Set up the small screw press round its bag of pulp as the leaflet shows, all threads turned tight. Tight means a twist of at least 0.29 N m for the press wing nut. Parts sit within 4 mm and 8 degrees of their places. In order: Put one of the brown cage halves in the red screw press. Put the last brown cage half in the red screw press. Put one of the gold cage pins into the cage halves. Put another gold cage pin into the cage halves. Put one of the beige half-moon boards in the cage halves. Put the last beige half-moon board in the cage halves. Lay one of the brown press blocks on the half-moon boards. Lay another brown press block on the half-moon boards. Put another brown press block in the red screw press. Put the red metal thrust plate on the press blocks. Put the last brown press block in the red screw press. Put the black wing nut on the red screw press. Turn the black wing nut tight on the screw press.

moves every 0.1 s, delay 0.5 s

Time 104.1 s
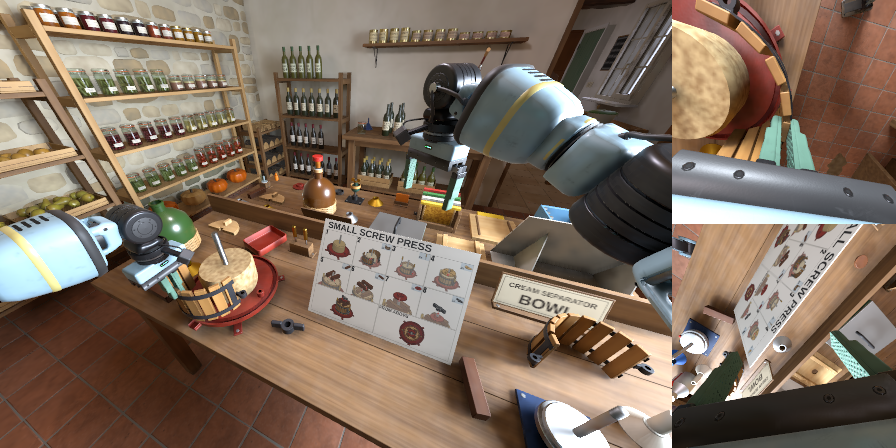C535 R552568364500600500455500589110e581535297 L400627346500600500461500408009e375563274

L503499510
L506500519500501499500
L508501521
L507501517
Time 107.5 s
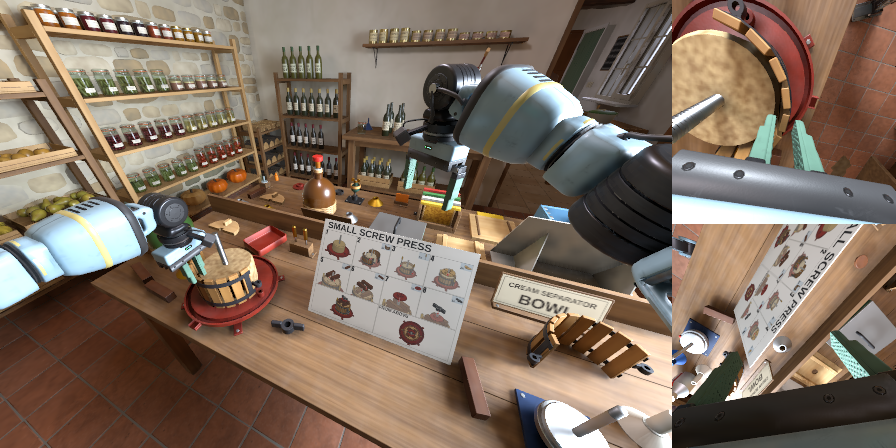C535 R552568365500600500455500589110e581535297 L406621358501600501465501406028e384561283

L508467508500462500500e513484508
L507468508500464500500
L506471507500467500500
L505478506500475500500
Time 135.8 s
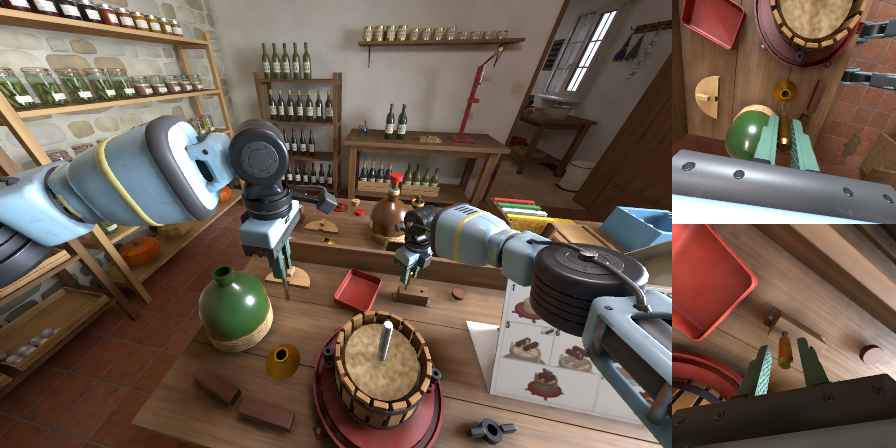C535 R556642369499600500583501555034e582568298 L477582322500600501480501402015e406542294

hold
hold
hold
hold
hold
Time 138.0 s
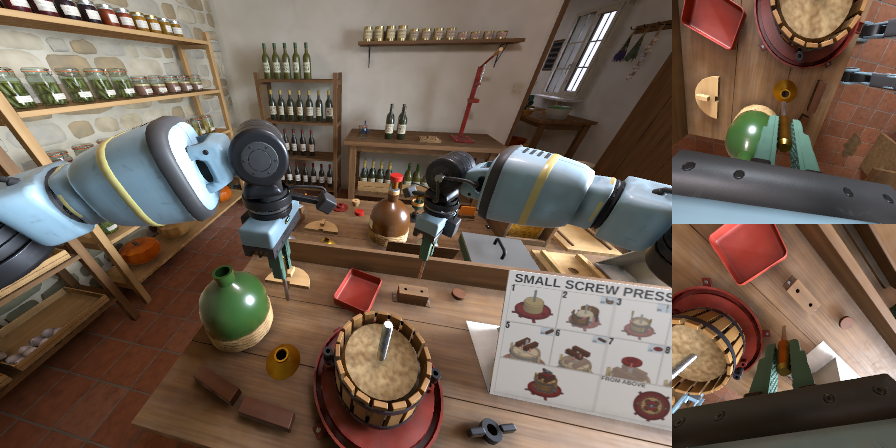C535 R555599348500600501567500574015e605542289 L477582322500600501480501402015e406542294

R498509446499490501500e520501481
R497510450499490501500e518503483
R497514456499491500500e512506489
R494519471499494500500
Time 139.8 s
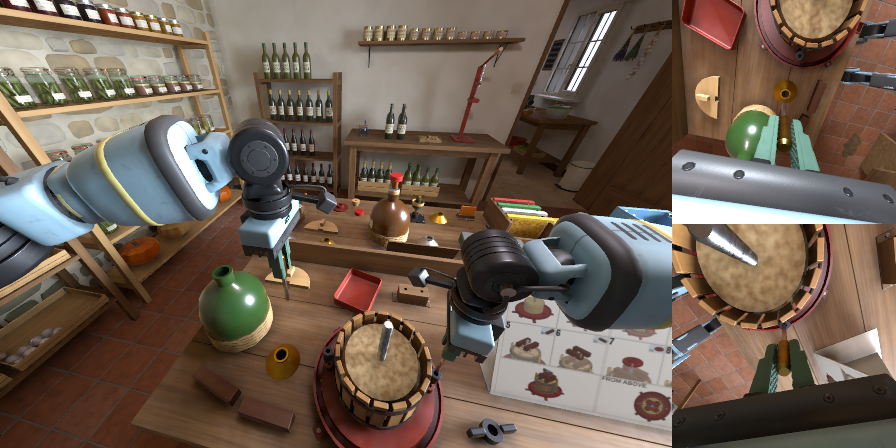C535 R551613301500600500538500592015e624547275 L477582322500600501480501402015e406542294

R500505500
R500505500
R500505501
R500505501
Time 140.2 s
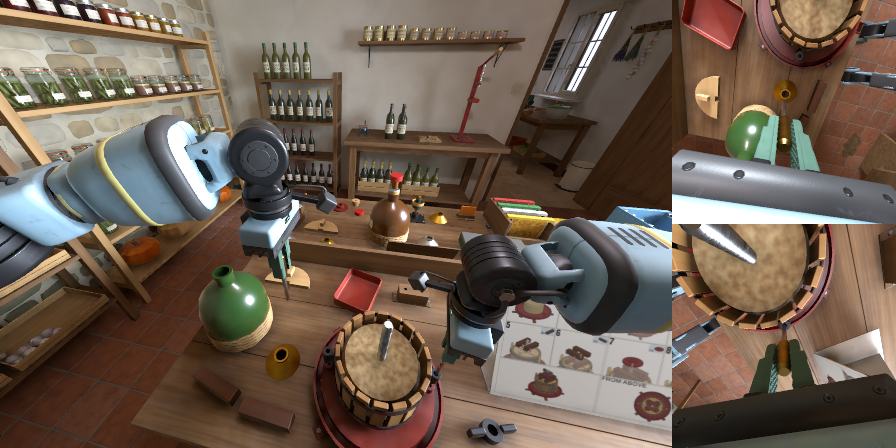C535 R552615301500600500538500592015e624549275 L477582322500600501480501402015e406542294

R500506501
R500505500
R500505500
R500506500
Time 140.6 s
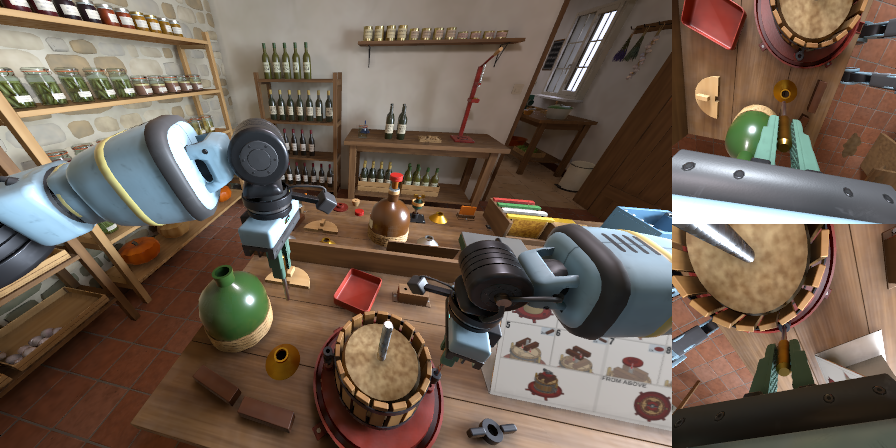C535 R552618301500600500538500592015e624550275 L477582322500600501480501402015e406542294

R500506500
R500505500
R500505500
R500506500e499499501
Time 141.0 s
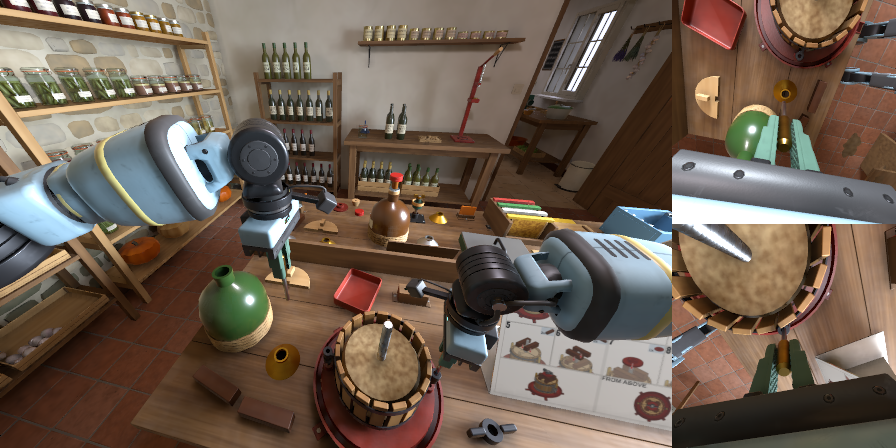C535 R552620301499600501538500592015e624551275 L477582322500600501480501402015e406542294

R500506500
R500505500
R500505500
R500505500
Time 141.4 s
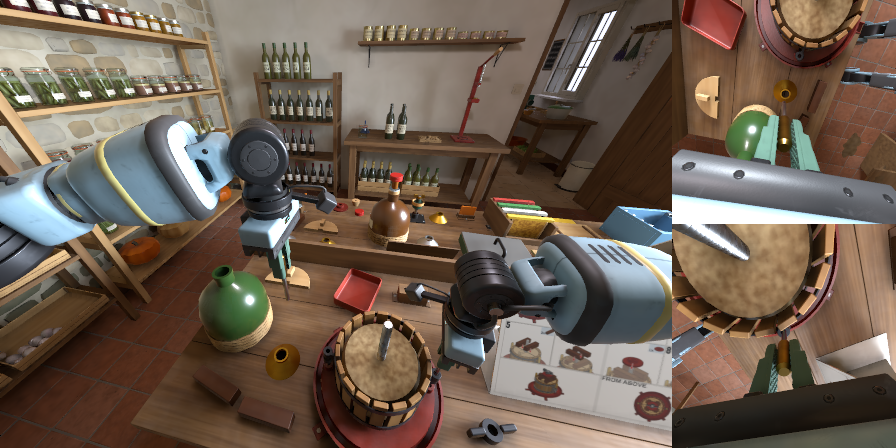C535 R552623301500600500539500592015e623552275 L477582322500600501480501402015e406542294

R500505499
R500506499
R500506500
R500505500
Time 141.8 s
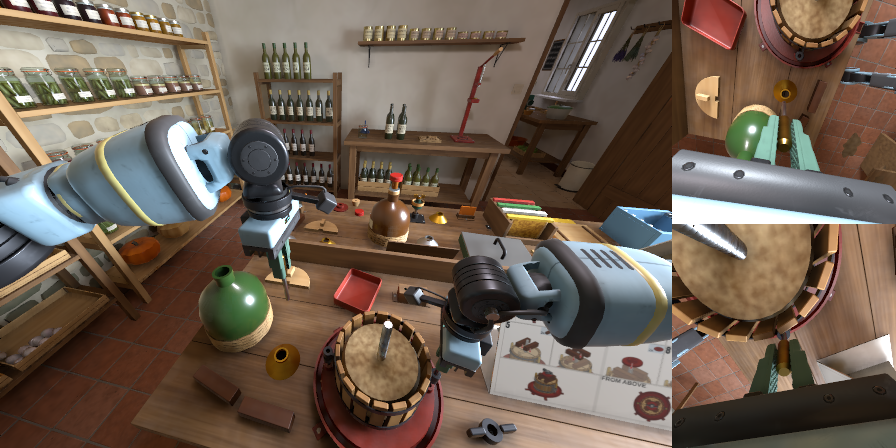C535 R552625302500600500539500592015e623553276 L477582322500600501480501402015e406542294

R500505500
R500505500
R500505500
R500505500
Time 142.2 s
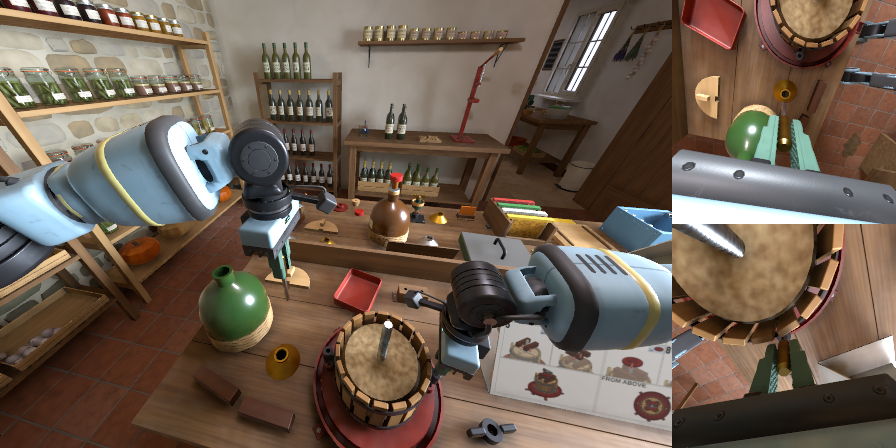C535 R552628301500600500539500592015e623554276 L477582322500600501480501402015e406542294

R500506500
R500506500
R501505500
R501504500
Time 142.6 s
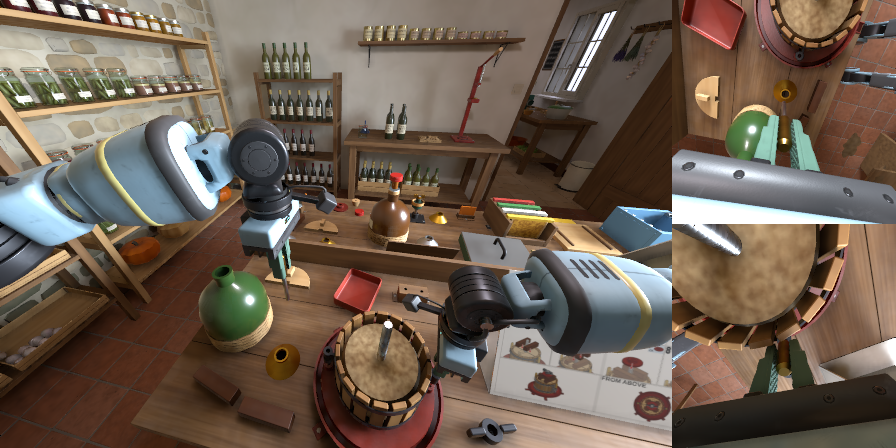C535 R552630301500600500539500592015e623555277 L477582322500600501480501402015e406542294

R500503500
hold
hold
R500500500
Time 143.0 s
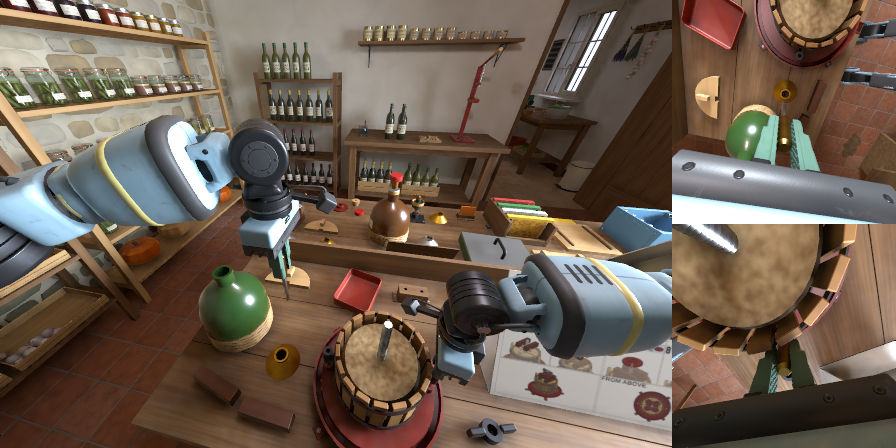C535 R552633301500600500539500592015e622557277 L477582322500600501480501402015e406542294

hold
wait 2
R500500500500500500511 L505505497
L510513494
R500496500 L519525490
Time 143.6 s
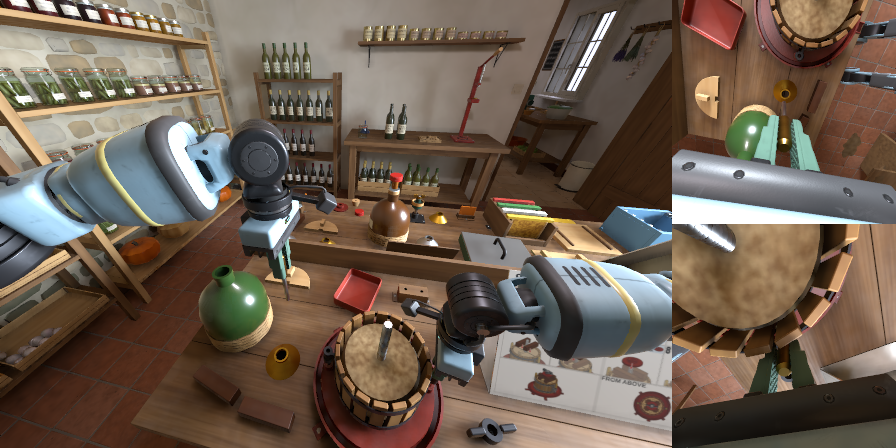C535 R552633302500600500539500592015e622557277 L477582322500600500480501402015e406542294

R500490500 L526533486
R499480500 L530538484
R498471501501501500530 L529539485
R496463501 L523538489e518516506
R494458502 L518534492
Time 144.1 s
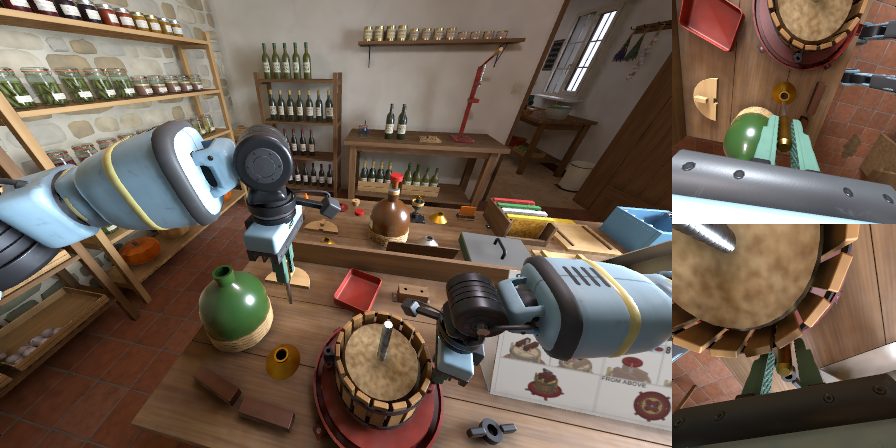C535 R552633302500600500539500592026e622557277 L480586321500600501481501402015e408545296

R491455503 L511524496
R489455503499501500500e492476504 L506515498
R489457502e493477503 L503507500
R490462502500501500500e491479503 L501502500
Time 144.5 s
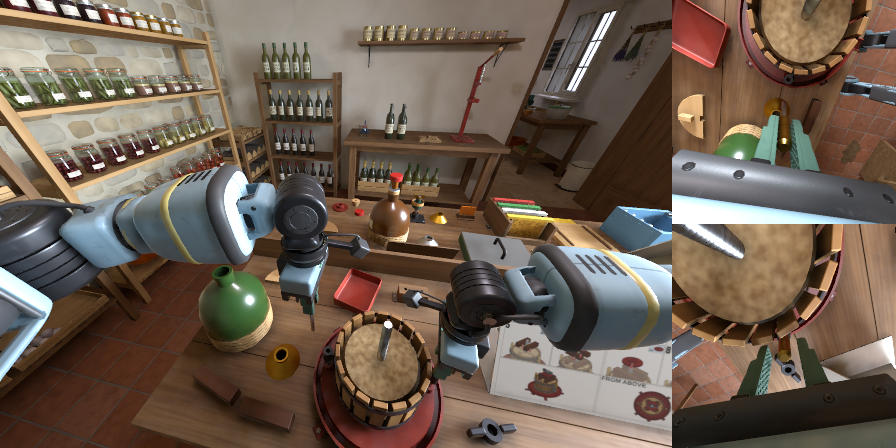C535 R551623302500600501539499592047e623552276 L492603314500600500480500402015e417553299

R493473502500501500500
R496483502
R498492501
hold
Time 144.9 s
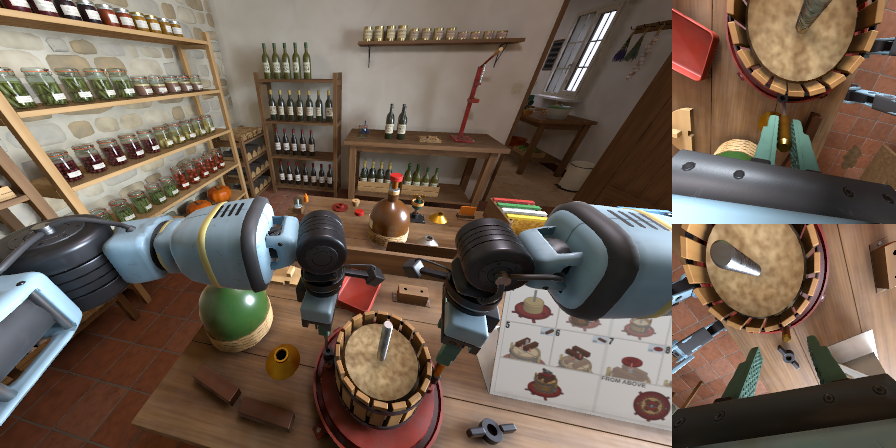C535 R547604303499600501540499592056e620542277 L496613313500600501481501402015e420557300

hold
hold
L500502501
L500504503
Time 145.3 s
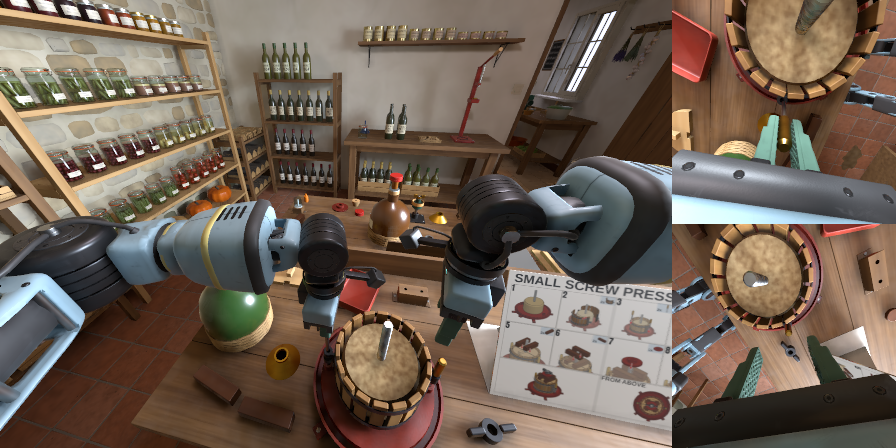C535 R545593303499600501541499591056e618537278 L497613313500600501481501402015e420557300

L500505503
L500505501
L500506500
L500506499
L500506499
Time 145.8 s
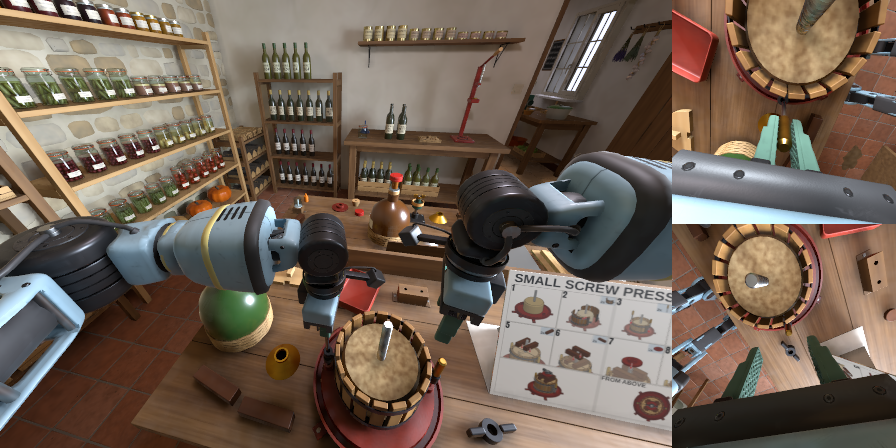C535 R545593303499600501541499591056e618537278 L496614313500600501481501402015e420558300

L500505498
L500504497
L500504497
L500505498
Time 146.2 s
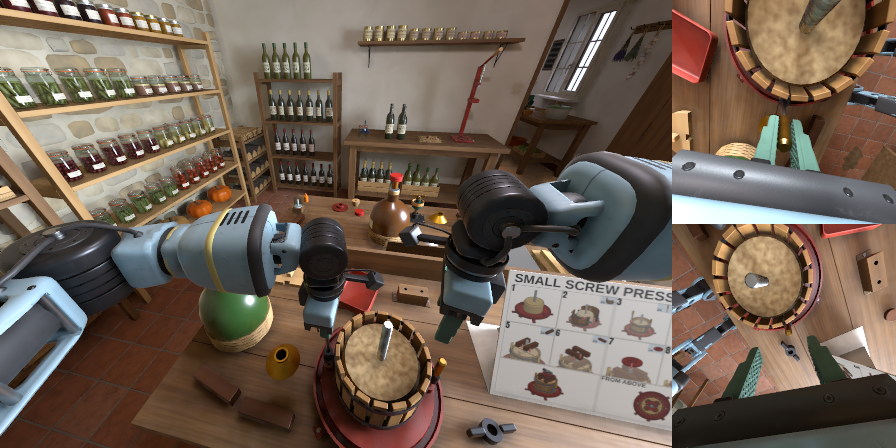C535 R545593303499600501541499591056e618537278 L497616314500600501481501402015e420559300

L500505500
L500505500
L500506500
L500506500
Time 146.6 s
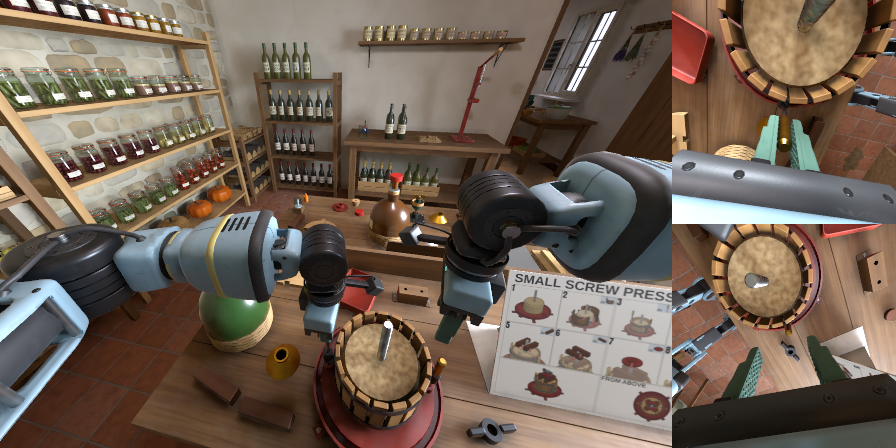C535 R545593303499600501541499591056e618537278 L497618313500600501481501402015e420560300

L500505501
L500505501
L500506500
L500506500
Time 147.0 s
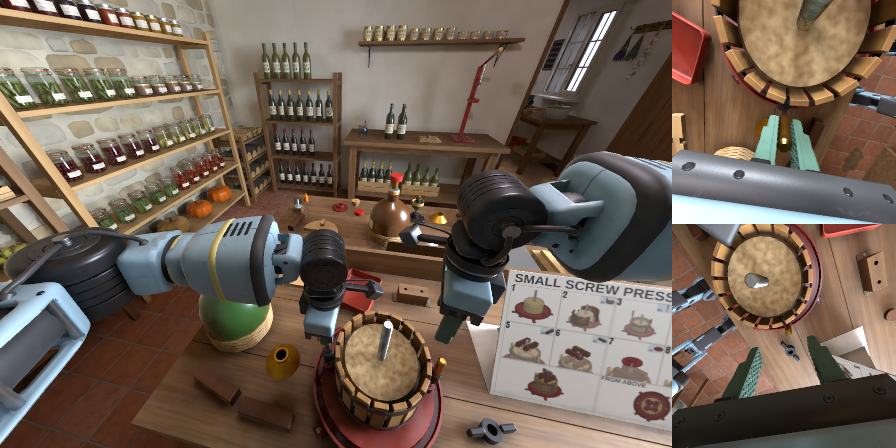C535 R545593303499600501541499591056e618537278 L496621313500600501481501402015e420562300

L500505501
L499505501
L499505501501500500500
L500505501
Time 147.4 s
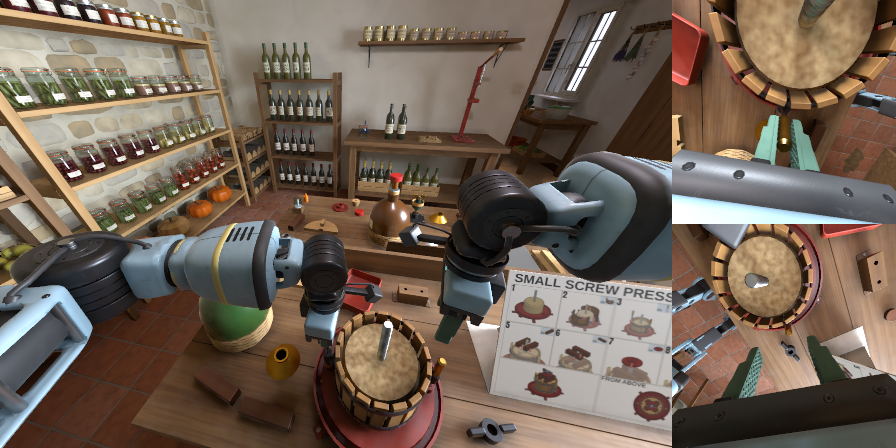C535 R545593303499600501541499591056e618537278 L497623313500600501481501402015e420563300

L500505501
L500506500
L500506500
L500505501
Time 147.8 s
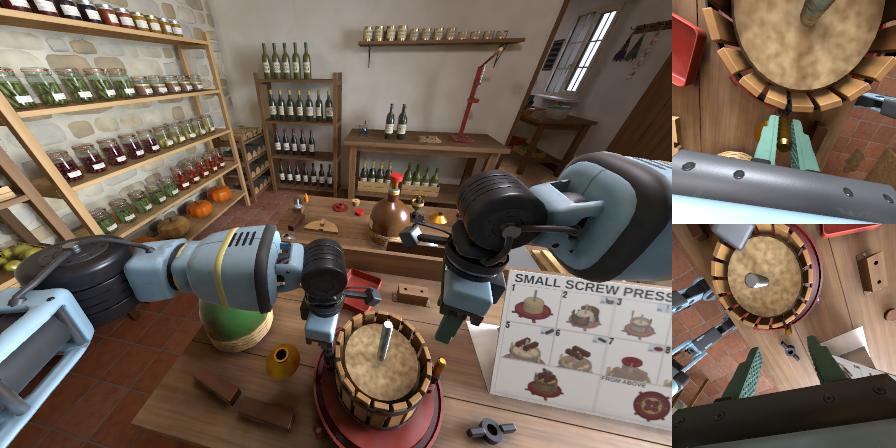C535 R545593303499600501541499591056e618537278 L496626313500600501481501402015e420564300

L500505501
L500506500
L500506500
L500505500e500499500
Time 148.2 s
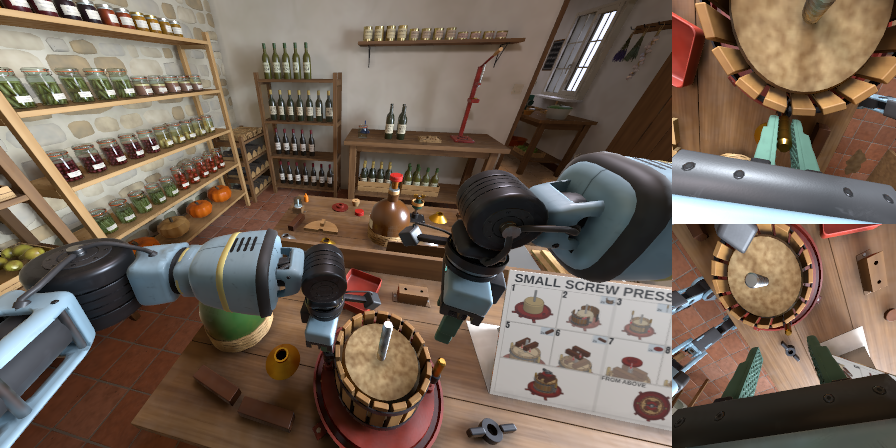C535 R545593303499600501541499591056e618537278 L496628313500600501481501402015e420566300

L500505500
L500505500
L500506500
L500504500
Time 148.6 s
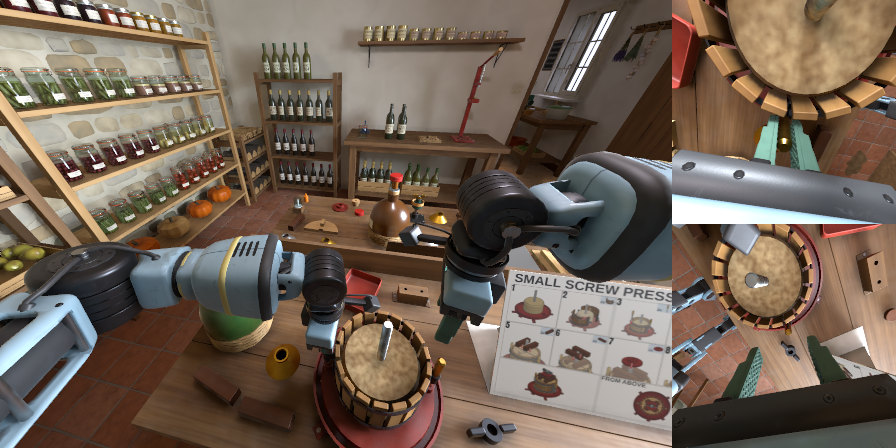C535 R545593303499600501541499591056e618537278 L496631314500600502481501402015e421567300

hold
hold
L500500500500501500511
hold
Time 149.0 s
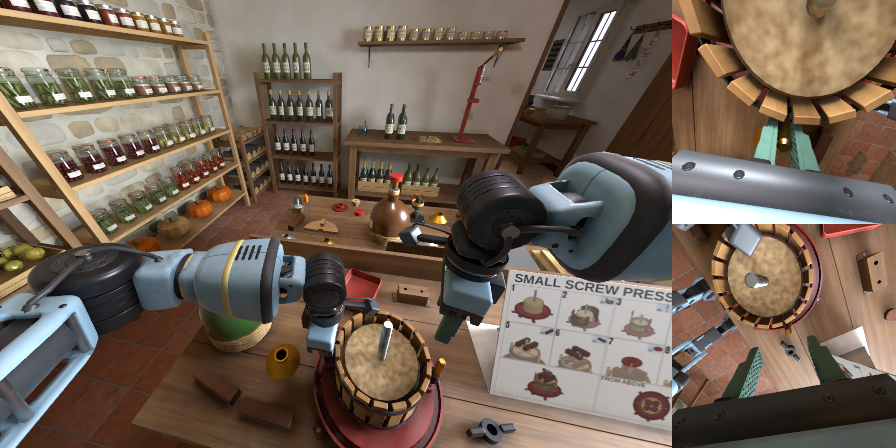C535 R545593303499600501541499591056e618537278 L496633314500600501481501402015e421568300

hold
hold
L500498500
L500493500
L499485500
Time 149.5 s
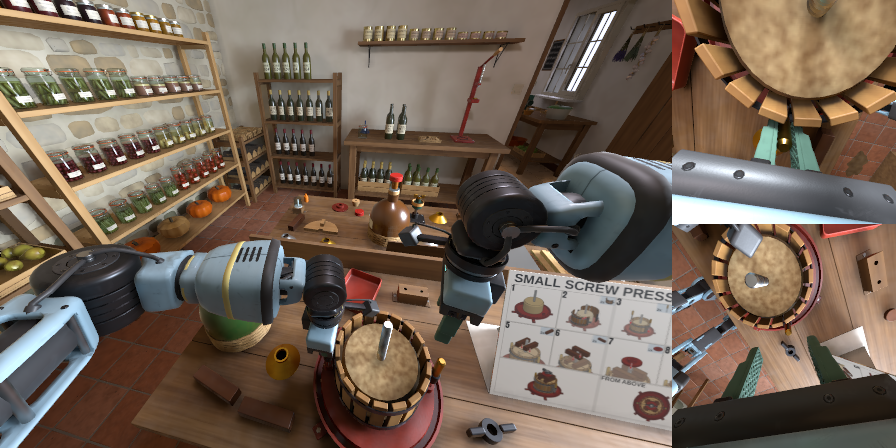C535 R545593303499600501541499591056e618538278 L496634314500600501480501402025e421568300

L496475502
L490469506500501500530
L479470512500503500500
L469473518499504500500
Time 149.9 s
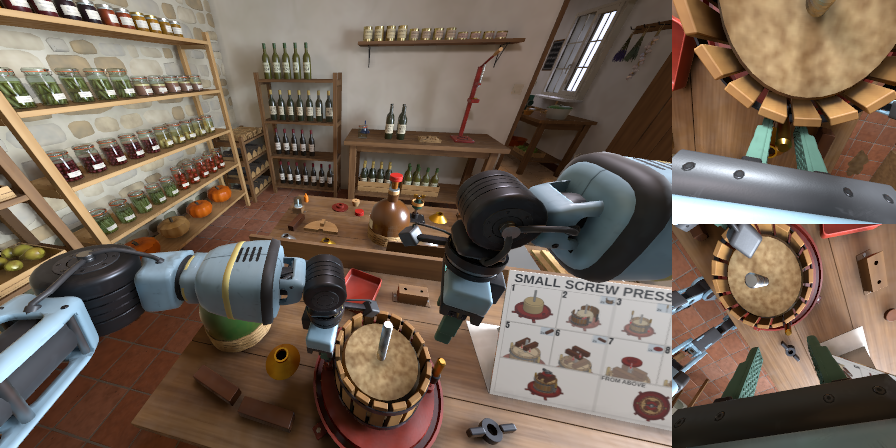C535 R545593303499600501541499591056e618538278 L496633314500600501480501402026e421567300

L461476522499505500500e470484491
L458478524500506500500
L457480524500507500500
L457479525500507500500
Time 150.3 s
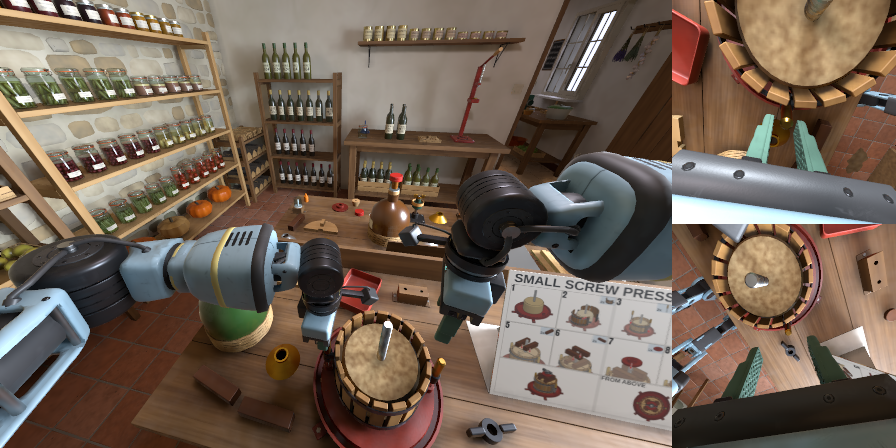C535 R545593303499600501541499591056e618537278 L493622315500600502479502402039e416561299

L457479525500506501500
L458479525500506501500
L460480523500506500500e484489490
L464482520500505500500
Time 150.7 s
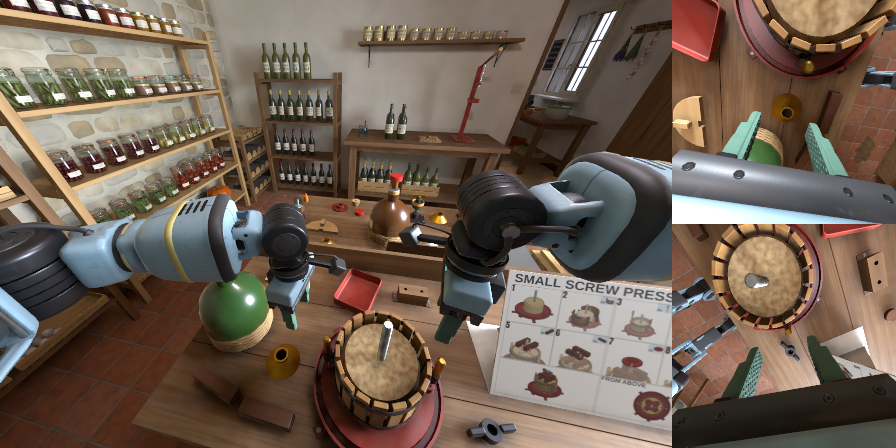C535 R545593303499600501541500591056e618537278 L476612325501600501470501404056e403556295

L474487515500503501500
L485493509500502501500
L494497504
L498499501
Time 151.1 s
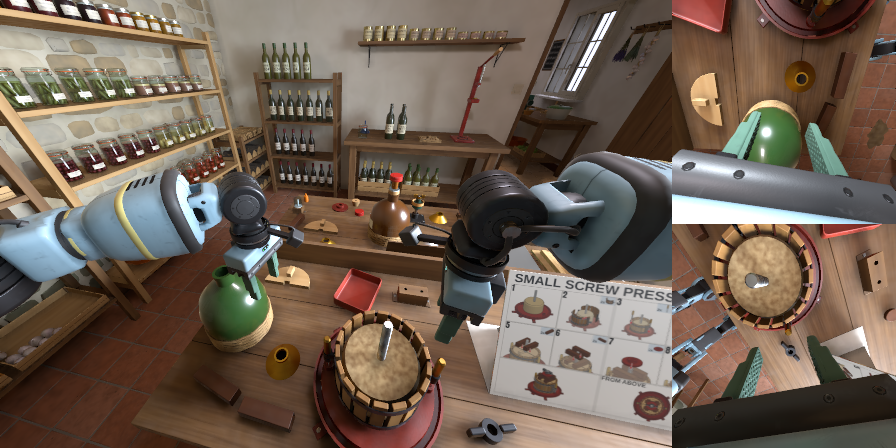C535 R545593303499600501541499591056e618537278 L458602336501600501461501408056e394552290

hold
hold
hold
B500502501
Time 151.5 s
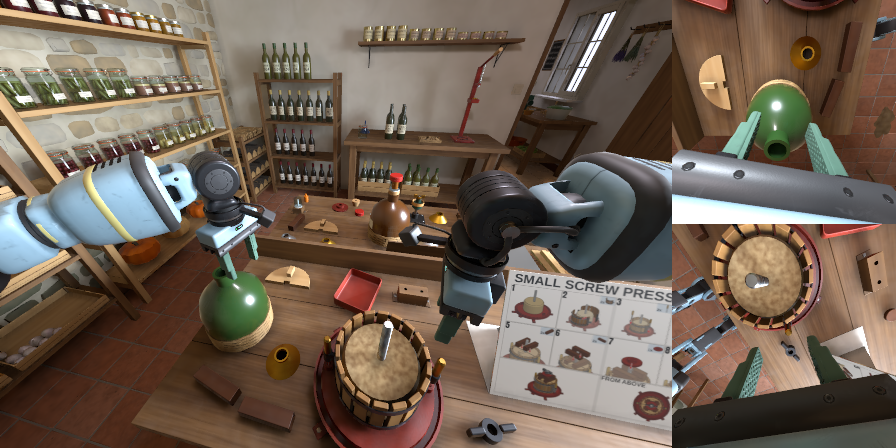C535 R545593303499600501541499591056e618538278 L448597341500600500457501410056e392550288

B501504502
B501506503
B501509504
B501511505
B502514506
B502516508
